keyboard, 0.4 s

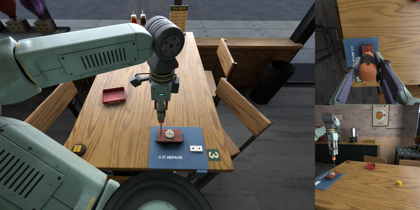R 11 392 306, -1 100 0, 7 0 100, 31. Base. Head 0 50. Camera 597, 0 77 64, 100 0 0

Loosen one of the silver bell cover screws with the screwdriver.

> a2 r7 e7 x9
